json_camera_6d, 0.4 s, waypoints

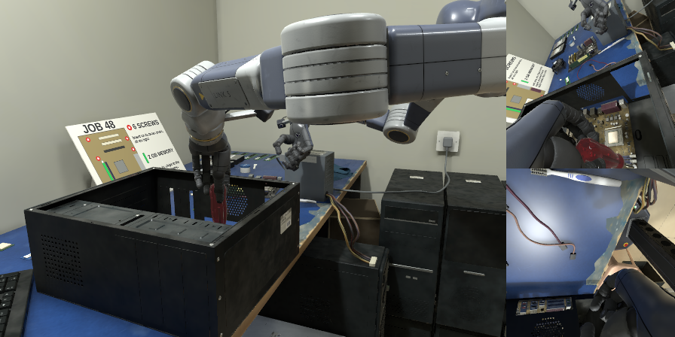R 76 -28 1127, -64 41 -65, 51 86 4, 8, tips 18 31 106, 18 63 108, 7 44 74, -10 40 66, -21 39 59. L -64 48 778, 1 97 26, -2 26 -97, 22, tips 16 -30 124, 22 -66 125, 4 -68 125, -12 -59 120, -28 -65 109. Base. Camera 411, -2 -97 -24
{"right": {"position": [0.076, -0.028, 1.127], "rotation": [-0.573, 0.302, 0.762, 0.510, 0.859, 0.044], "gripper": 0.008, "thumb": [0.018, 0.031, 0.106], "index": [0.018, 0.063, 0.108], "middle": [0.007, 0.044, 0.074], "ring": [-0.010, 0.040, 0.066], "little": [-0.021, 0.039, 0.059]}, "left": {"position": [-0.064, 0.048, 0.778], "rotation": [1.000, -0.003, -0.021, -0.020, 0.256, -0.966], "gripper": 0.022, "thumb": [0.016, -0.030, 0.124], "index": [0.022, -0.066, 0.125], "middle": [0.004, -0.068, 0.125], "ring": [-0.012, -0.059, 0.120], "little": [-0.028, -0.065, 0.109]}, "base": [0.000, 0.000, 0.000]}

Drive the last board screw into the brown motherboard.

{"right": {"position": [0.076, -0.028, 1.128], "rotation": [-0.573, 0.304, 0.761, 0.512, 0.858, 0.044], "gripper": 0.008, "thumb": [0.018, 0.031, 0.106], "index": [0.018, 0.063, 0.108], "middle": [0.007, 0.044, 0.074], "ring": [-0.010, 0.040, 0.066], "little": [-0.021, 0.039, 0.059]}, "left": {"position": [-0.064, 0.050, 0.778], "rotation": [0.929, 0.081, -0.360, -0.369, 0.236, -0.899], "gripper": 0.007, "thumb": [0.018, -0.066, 0.107], "index": [0.020, -0.047, 0.118], "middle": [0.005, -0.049, 0.116], "ring": [-0.012, -0.059, 0.121], "little": [-0.028, -0.066, 0.109]}, "base": [0.000, 0.000, 0.001]}
